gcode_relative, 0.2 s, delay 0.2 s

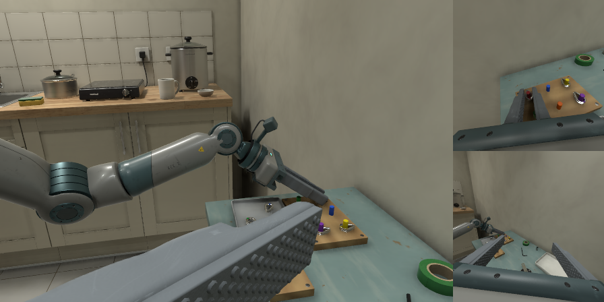R 628 -113 1098, 72 66 -22, 66 -75 -6, 128. L 854 436 832, 82 -17 -54, -21 -98 0, 21. Camera 543 -151 1172, 15 93 -34, 99 -17 -2

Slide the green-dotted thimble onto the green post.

T2 G91 G1 X-6.8 Y-1.2 Z17.1 A-0.1 B0.1 C-0.7 S31.0
